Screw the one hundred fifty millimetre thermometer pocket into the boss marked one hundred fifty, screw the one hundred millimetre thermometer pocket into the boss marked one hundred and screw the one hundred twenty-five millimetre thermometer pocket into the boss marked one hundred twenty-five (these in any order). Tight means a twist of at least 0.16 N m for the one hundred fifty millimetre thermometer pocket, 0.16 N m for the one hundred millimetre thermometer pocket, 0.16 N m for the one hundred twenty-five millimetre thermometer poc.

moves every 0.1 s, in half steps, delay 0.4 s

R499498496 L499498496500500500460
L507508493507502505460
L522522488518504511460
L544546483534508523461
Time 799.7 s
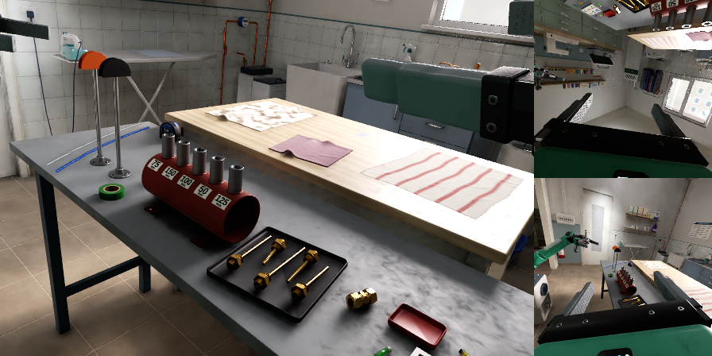C522 R531501313453508588582467547110e552573212 L419518402599507512488495599110e330568327

L565572478550512533500
L577586474559514539500
L581590473561514543500
L581592475564516545500
L580590480561518543500
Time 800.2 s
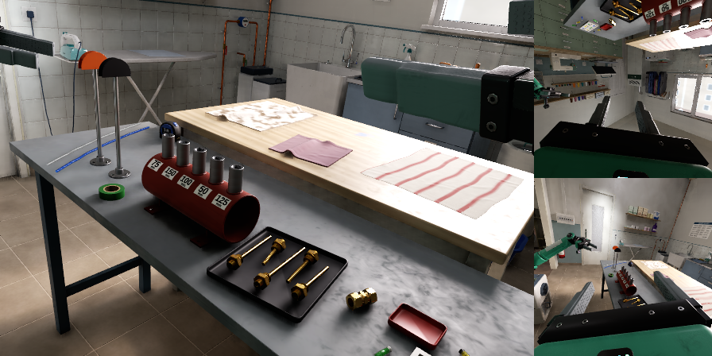C522 R531501313453508588582467547110e552573212 L425525400598517510494477597046e331568328

L580588483559522543500
L583588487559524543500
L586588491557526544500
L586586495553528544500
L581578498549526543500
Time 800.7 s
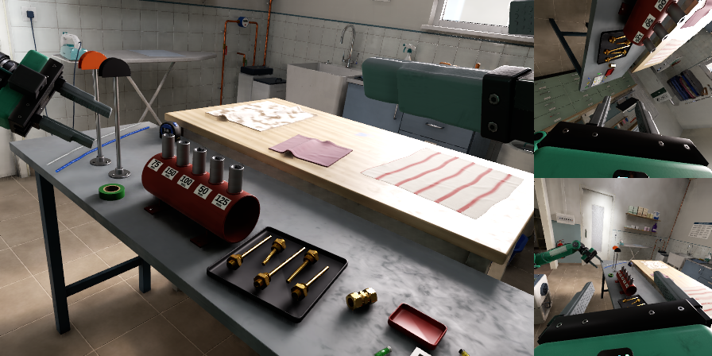C522 R531501313453508588582467547110e552573212 L447550394588545514524432569046e330564335

L571568501542524538500
L563562504538524537500e584502584
L564564506536526539500e608562546
L574566505534528539500e627588523
L582568506535532541500e633572524
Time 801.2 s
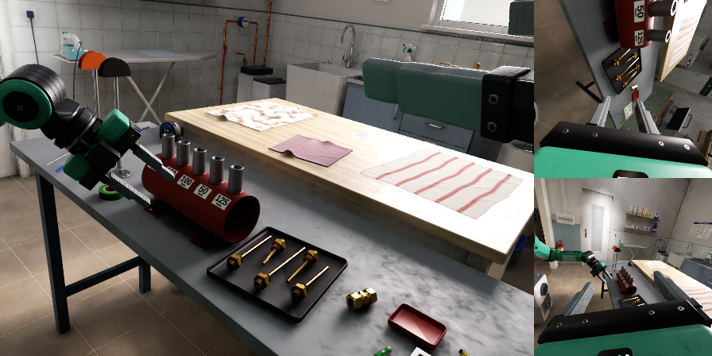C522 R531501313453508588582467547110e552573212 L469572393571567522563426522046e338553363

L587570511536536547500
L589574514538538549500
L590572516538538547500
L579564514533534543500
L560548511526526534500
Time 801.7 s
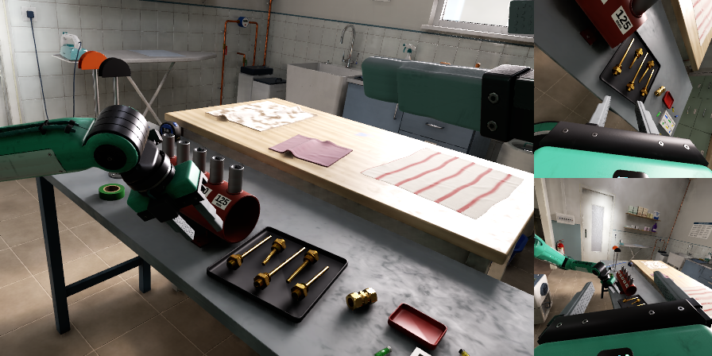C522 R531501313453508588582467547110e552573212 L488590395552580531586452481046e366565376

L539532506518516522500
L519516503510508511500
L506504501505504503500
L500500498
L500500498500500500500
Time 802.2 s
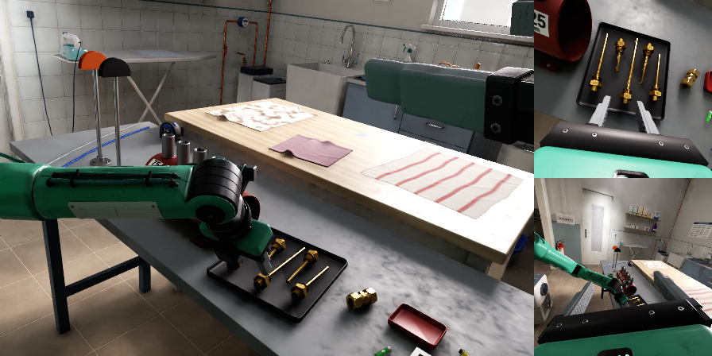C522 R531501313453508588582467547110e552573212 L509607399531584544585496447046e398571381

hold
hold
L498498498
hold
L495496497
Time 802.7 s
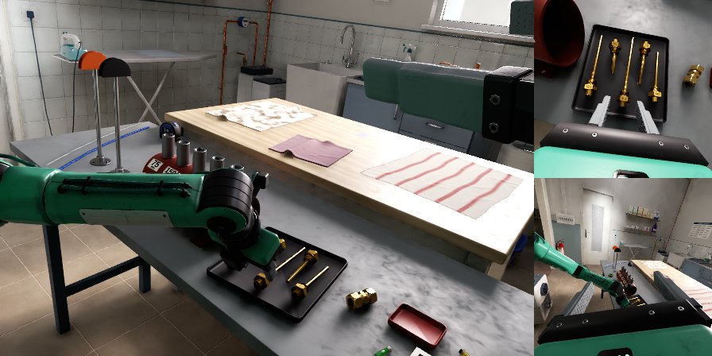C522 R531501313453508588582467547110e552573212 L511608399530584545583500445046e402572380

hold
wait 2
L503512504
L507526509
L512538514498500500500
L515540518
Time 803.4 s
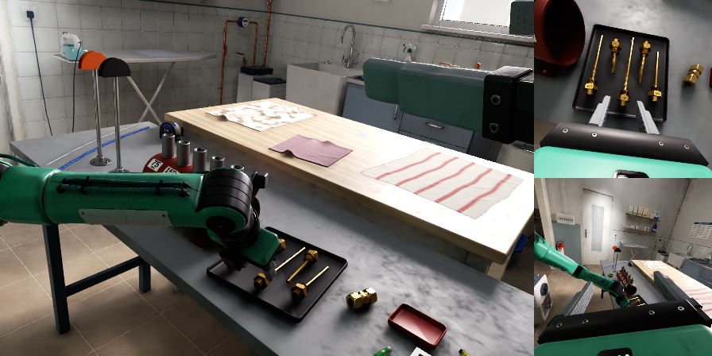C522 R531501313452508588582467547110e552573212 L510608399530584545584500445046e402572380

L511532517
L505518509
hold
L500500498
L500498498500500500460
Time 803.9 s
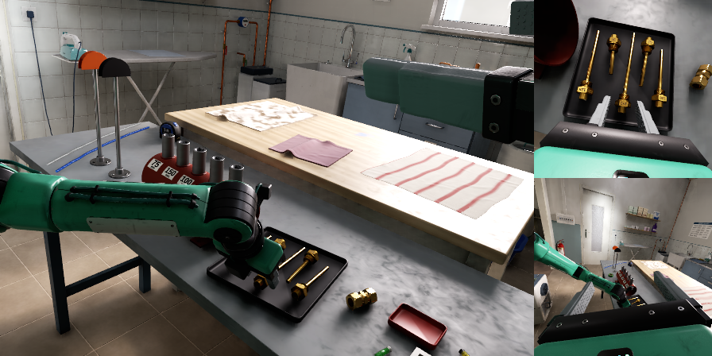C522 R531501313453508588582467547110e552573212 L513616402529585545584500445046e404573379

L500498500500500500460
L500498500500500500460
L498498498500500500469
hold
hold
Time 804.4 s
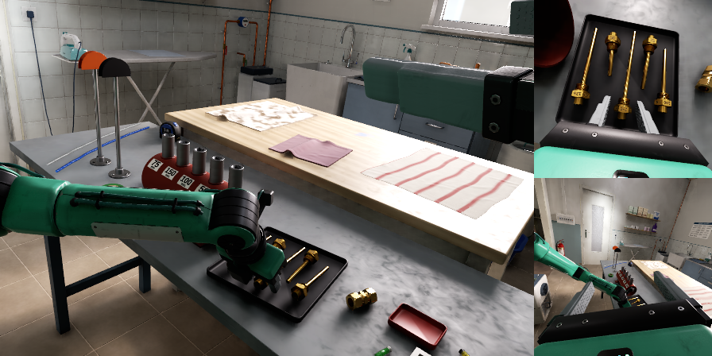C522 R531501313453508588582467547110e552573212 L514618403529585545584500445046e405574378

hold
L497476496
L495450495502500502500e502484516
L491412497503506508500e507468531
L486388500502514516500e512456541
L479372511504522526500e522442547
L477372520508530535500e530432550
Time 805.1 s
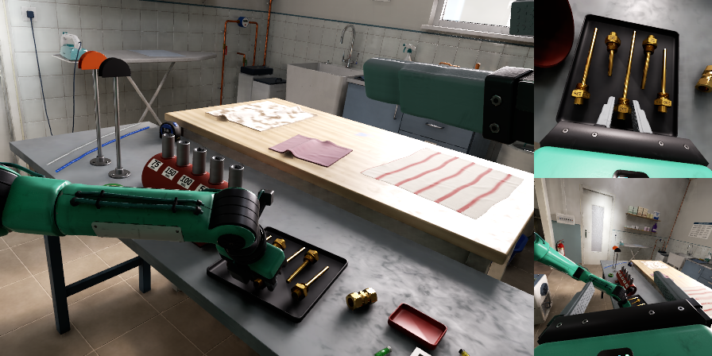C522 R531501313453508588582467547110e552573212 L514617403529585544583500445030e404574379

L474372528511538545500e536422551
L471372533512542551500e538416551
L469372537510544553500
L468372539511544555500e532398548
L466378544512544553500e518376548
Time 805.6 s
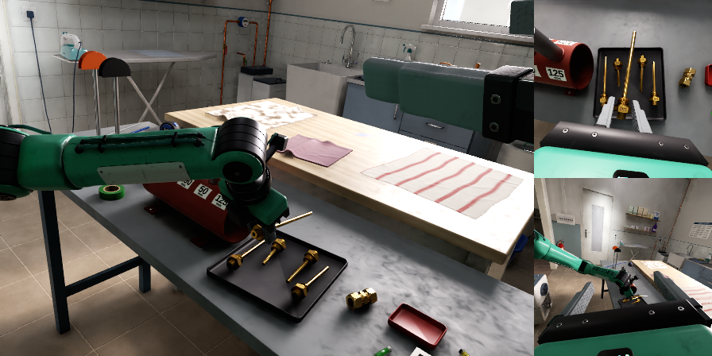C522 R531501313452508588582467547110e552573212 L510590405521587545573516433030e407561389

L465382546512546553500e503364544
L460394553510548551500e489360536
L456406557510548551500e477374524
L451416564510548549500e468384515
Re500500502 L450426567510548549500e463404508
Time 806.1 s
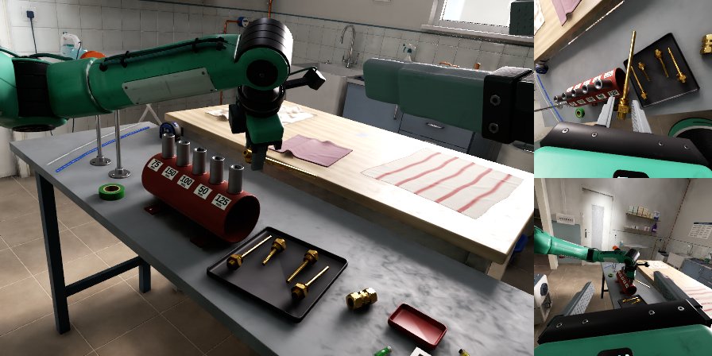C522 R531501313453508588582467547110e552573212 L502558415499586551526550417030e414536402

L444440571510548549500e454438501
L443448576508550549500
L438464583508552551500
L435472589508554549500
L432484594506554550500
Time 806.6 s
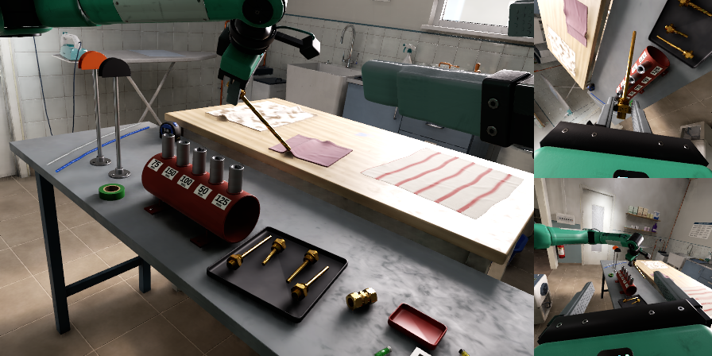C522 R531501313452508588582467547110e552574212 L491535432486576563464556425030e407504408

L430494594503554548500
L433504589505552546500
L440512580504546540500
L453518562503536532500
L470520539503524522500
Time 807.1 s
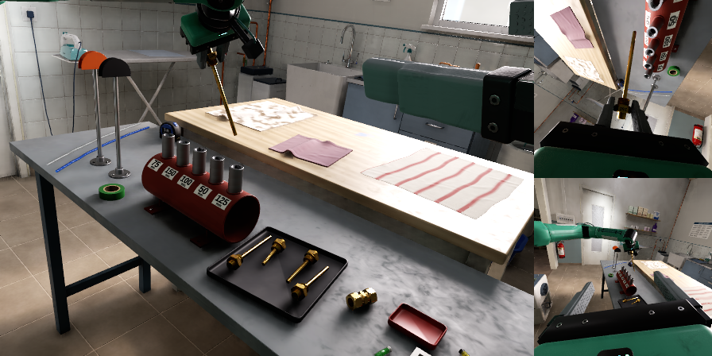C522 R531501313452508588582467547110e552573212 L475527455486565575415531458030e389498407

L487516518504512510500
L496508503501504504500
L499500496500502500500
hold
L499498496
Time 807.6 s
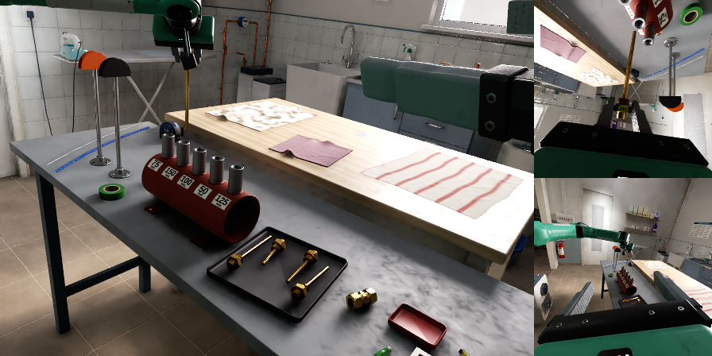C522 R531501313453508588582467547110e552573212 L461531474495559581400501492030e375500404

hold
hold
hold
L501494496
L503494493
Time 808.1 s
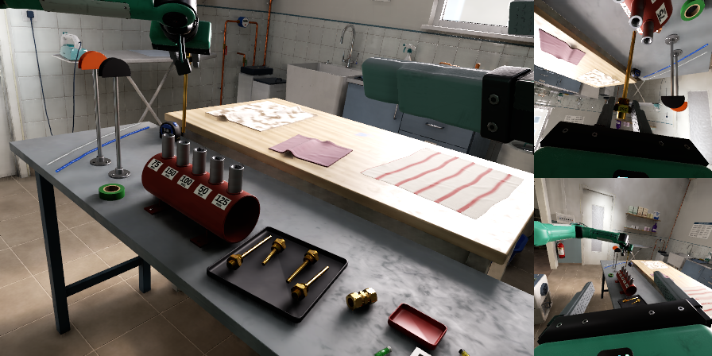C522 R531501313453508588582467547110e552573212 L461533475496558581400500495030e374500403

hold
hold
hold
L499500494
L496506490502500500500
L496518486504500497500
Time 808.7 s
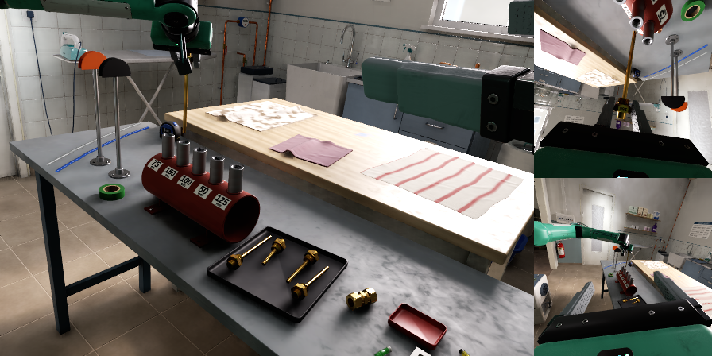C522 R531501313453508588582467547110e552573212 L461532475496559581400500495030e374500403

L496532486
L496556490502500498500
L499576496
L500590498
L500592498
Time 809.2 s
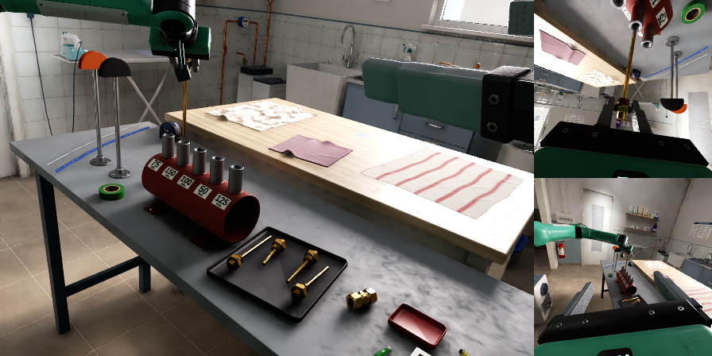C522 R531501313453508588582467547110e552573212 L461536473496557582400501495030e373501403

L499578496
L499558494e513508504
L499532496
L499512496
L499502496
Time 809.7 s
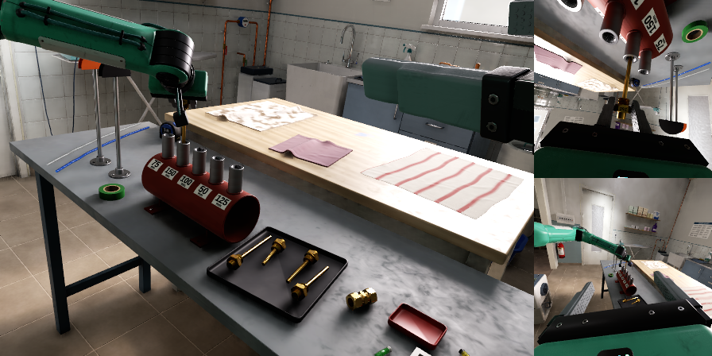C522 R531501313453508588582467547110e552573212 L461558473497557582400502495030e374506403

hold
hold
hold
L499508496
L499522496
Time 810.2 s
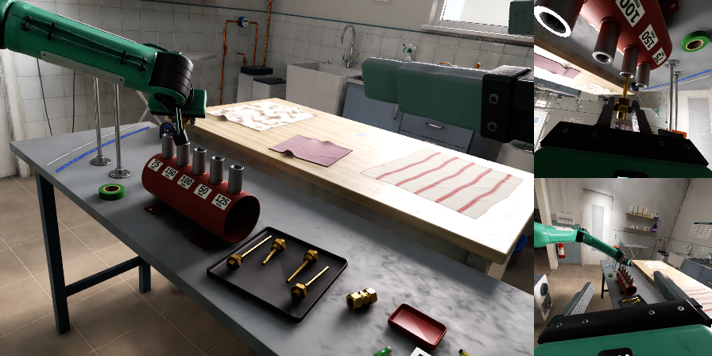C522 R531501313453508588582467547110e552573212 L461564473497558582400502495030e376507404

L500536498502500500500
L500542498
L499536496
L499520496
L499508496
L499504496
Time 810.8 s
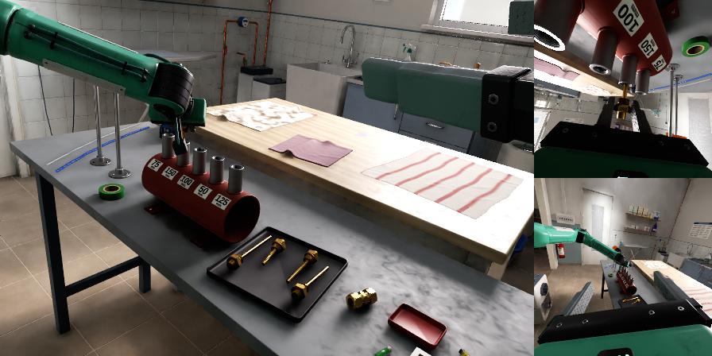C522 R531501313453508588582467547110e552573212 L461570473497557582400503495030e377509404

hold
hold
hold
L500500498
L500502498
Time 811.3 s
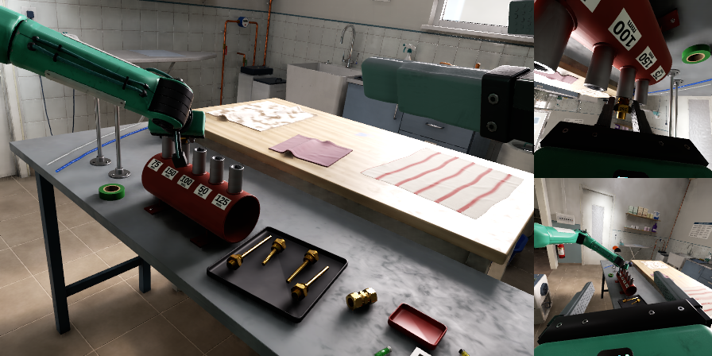C522 R531501313453508588582467547110e552573212 L461576473497557582400503495030e378511404

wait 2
L500500500500538500500
L502500500500572500510
L500500498500556500500
R498500500 L498498498498518502500
R504500499 L502496500489484506500
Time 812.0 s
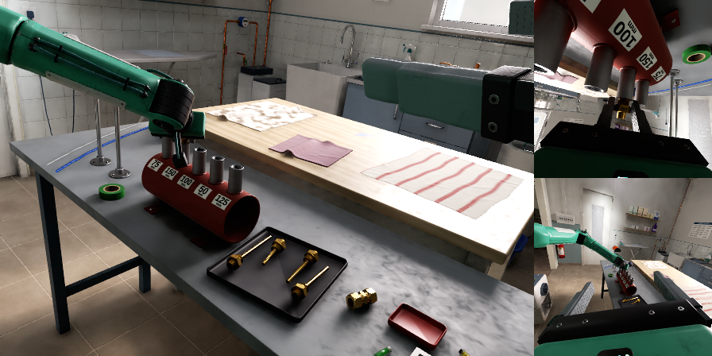C522 R531501313453508588582467547110e552573212 L461576473497557582400502495030e378511404

L500494500479460507500
L499496496470446505500e573492525
L495496495466438501500
L495496493465428495500
L497498492464422491500
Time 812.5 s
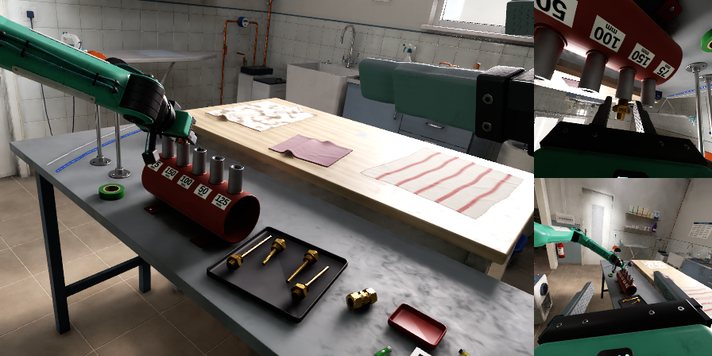C522 R531501313453508588582467547110e552573212 L461576473520560578403501523040e368509401

L497498492465418485500
L498496490469412481500
L498496490474406478500
R497498496 L498498490480402475500e563508502
L499498492486398472500e551508502
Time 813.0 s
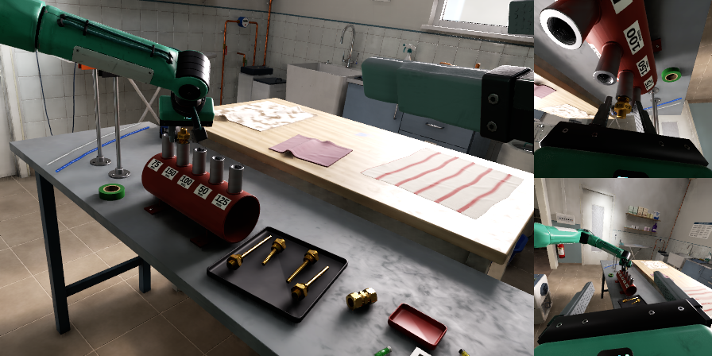C522 R531501313453508588582467547110e552573212 L460576473480581556406501466040e388509406

L501496494491396471500e535510501
L501498494498394474500
L501496494503392477500
L501496496507390481500
L500496498510388484500e477506497
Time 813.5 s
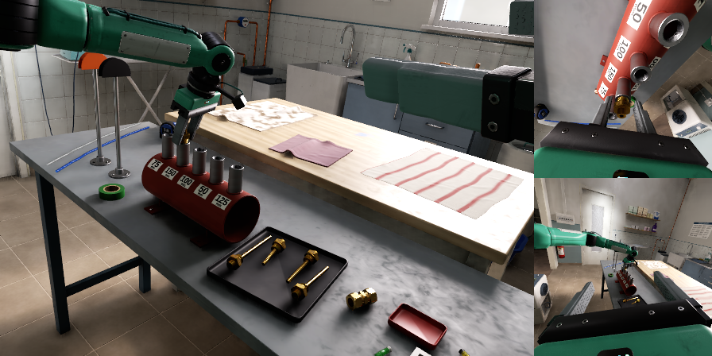C522 R531501313453508588582467547110e552573212 L460576472471595511466501406040e403511408

L500498498510388488500
L502498498511388492500
L501498496509392495500e480498499
L499498496508394497500
L498496498508396499500
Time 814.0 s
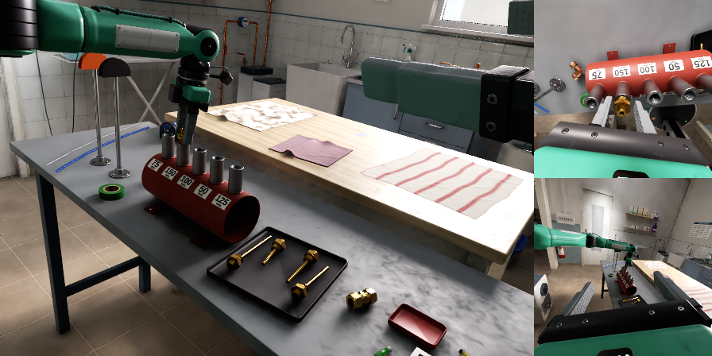C522 R531501313453508588582467547110e552573212 L461576472491599494560501420040e401513407

L500498498506398501500
L500498498504404501500
L500498498502408500500
L499496496502414500500e504496501
L499496496502420500500
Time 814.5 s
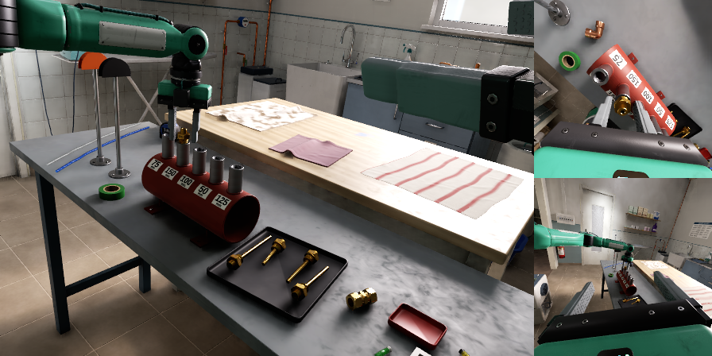C522 R531501313452508588582467547110e552573212 L461576472500600498600500506040e394514407

L499496496500428500500
L499498496500432500500
L500498498500440500500
L500496498500450500500
L499496496500470500500
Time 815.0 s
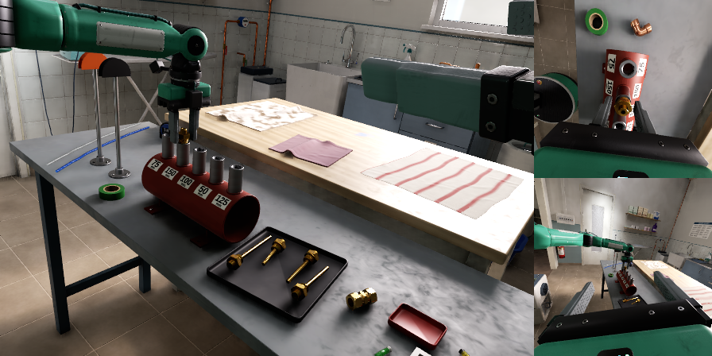C522 R531501313452508588582467547110e552573212 L461576472500600501565500576040e393513407

hold
hold
hold
L500498498500534500460
L497498496500572500500
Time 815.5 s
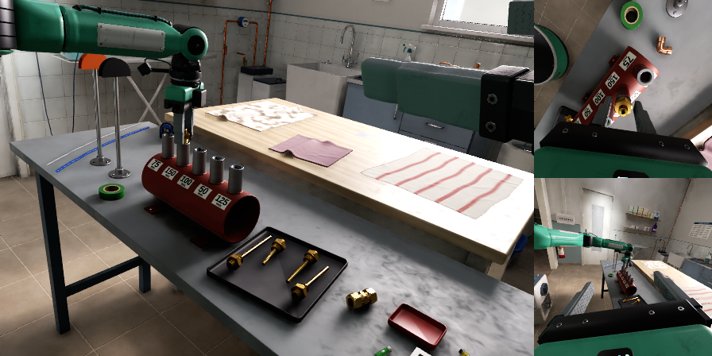C522 R531501313453508588582467547110e552573212 L461577472500600500521500598040e394514407

L497498496500600500500e504496499
L497496496500614500500
L497496496500622500500
L497496496500622500500
L499496496500624500500e506494501
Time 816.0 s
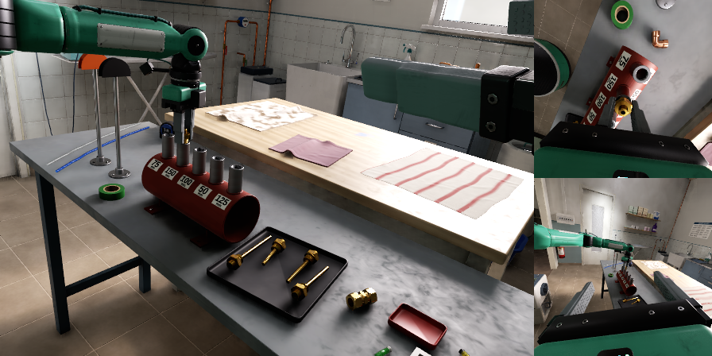C522 R531501313453508588582467547110e552573212 L461577472500600500544500590027e394515407

L499496496500624500500
L499496496500624500500
L499496496500624500500
L499496496498624500500e510498500
L499496496498624500500
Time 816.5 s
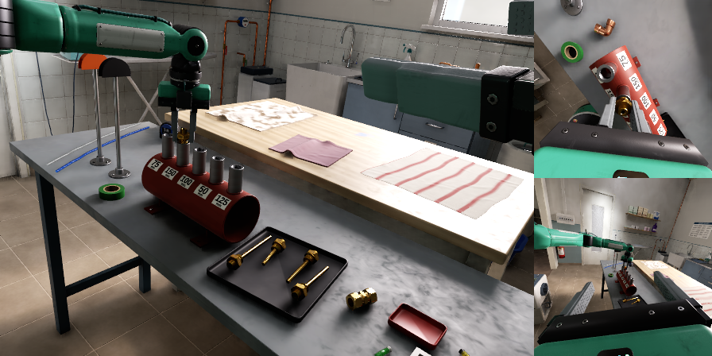C522 R531501313453508588582467547110e552573212 L461577472500600500600500504027e393514407

L499496496498624500500
L499496496500622500500
L499496496500624500500e506494501
L499496494498624500500
L499496494498624500500
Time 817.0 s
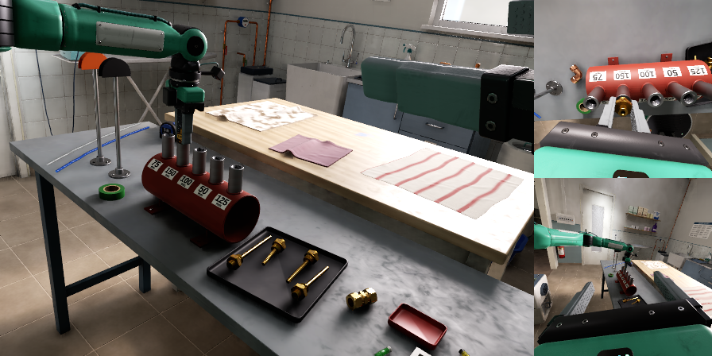C522 R531501313452508588582467547110e552573212 L461577472500600501547500412027e393513407

L501494494500620500500
L499494494500610500500
L499494494498588500513
L499494494500522500500e513496504
L499494494500452500500
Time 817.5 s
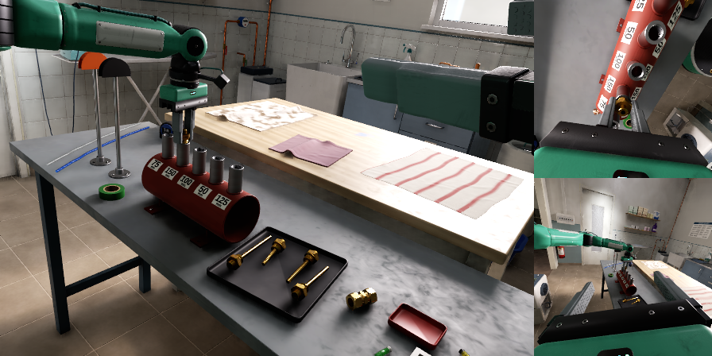C522 R531501313453508588582467547110e552573212 L461577472500600501441501419027e393513407

L499496496500404500500
L500500498500384500500
L500500498500380500500e510502502
L499498496500378502500
L499494496500376500500
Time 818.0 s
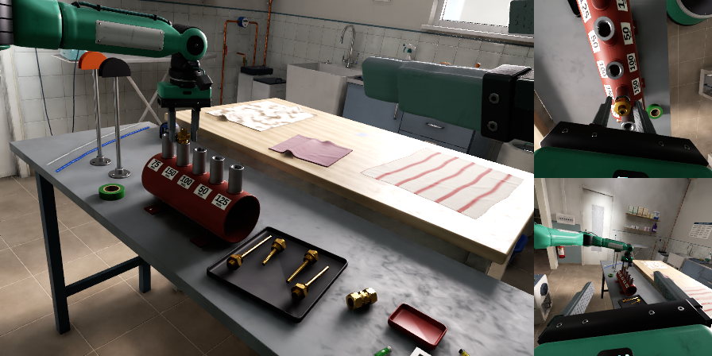C522 R531501313453508588582467547110e552573212 L460576472500600501414500450040e393512407

L499496496502376500500
L498498498502376500500e509500503
L499498496500376500500
L499496496500376500500
L499498496500378500500
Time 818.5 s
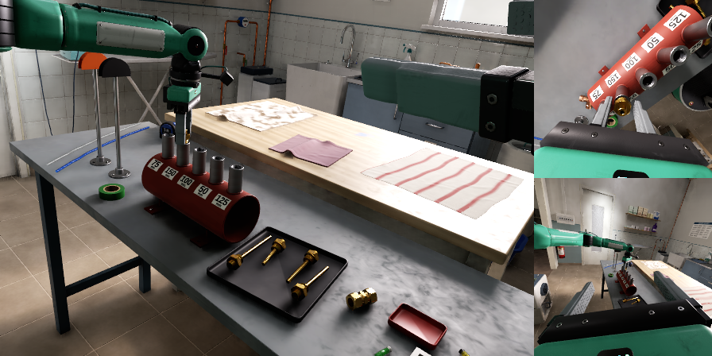C522 R531501313452508588582467547110e552573212 L461577472500600500504500400040e393513407

L502496498500378500500e508496499
L500496498500376500500
L500494498502376500500
L497498496502378500500
L499498496502378500500
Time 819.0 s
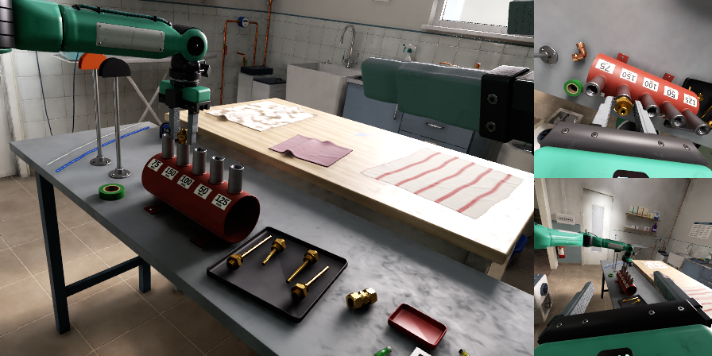C522 R531501313453508588582467547110e552573212 L460577472500600500591500459040e393514407

L499498496500378500500e508500501
L501496496500390500500
L500494498502408500500
L499496496502444500500
hold
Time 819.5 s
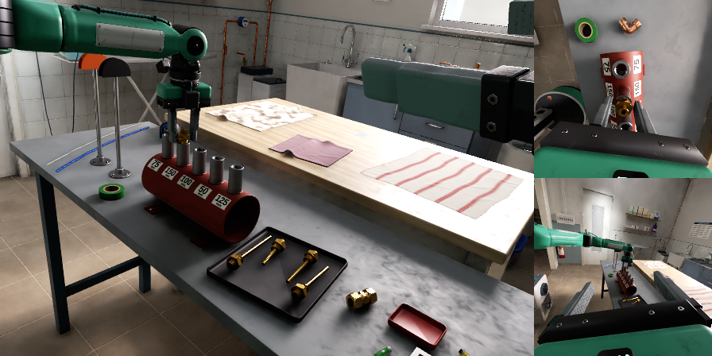C522 R531501313453508588582467547110e552573212 L460577472500600501576500565040e393514407

hold
hold
L500498498498536500461
L500498498498574498500
L499498496498600498500e508496501
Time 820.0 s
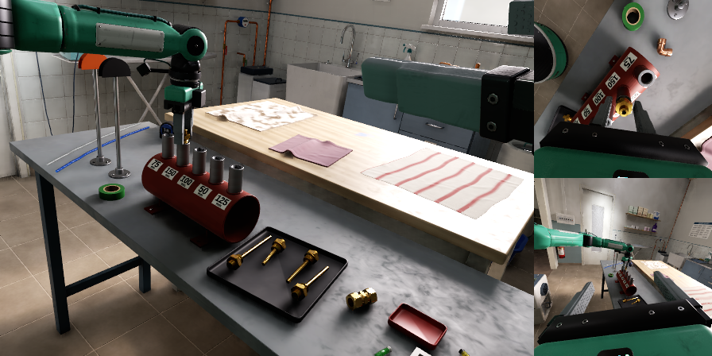C522 R531501313453508588582467547110e552573212 L460577472500600501520499598040e393514407

L497498496500614500500
L497498496500622500500
L497498496500624500500
L497498496500624500500e508500501
L497496496500622498500
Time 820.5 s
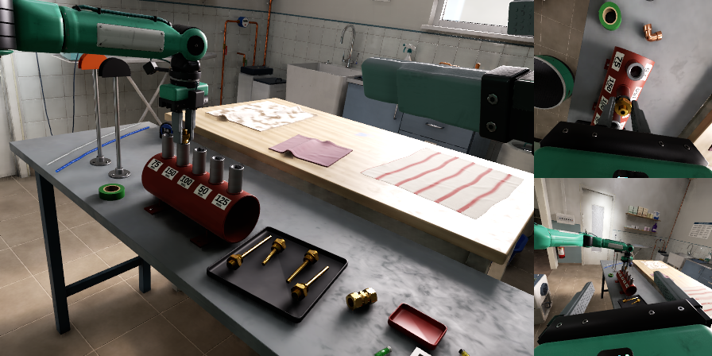C522 R531501313453508588582467547110e552573212 L461577472500600500561500580028e394514407

L497496496500622498500
L497496496500622500500e509496503
L497496496500622500500
L497496496500624500500
R499498496 L499496496500624500500
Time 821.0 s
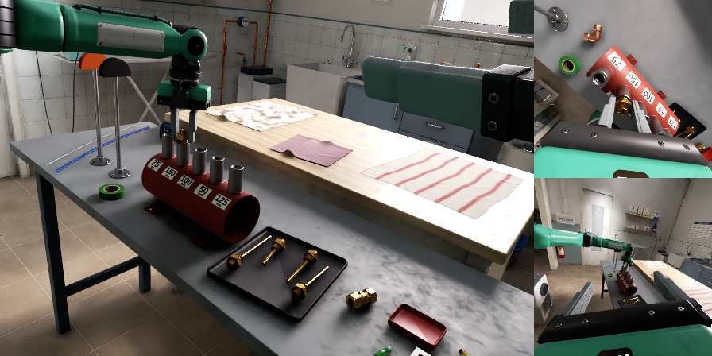C522 R531501313453508588582467547110e552573212 L461577472500600500598500481028e393514407

L499496496500624500500e510500500
L499496496500624500500
L499496496500624498500
L499496496500622498500e509498503
L499496496500622498500
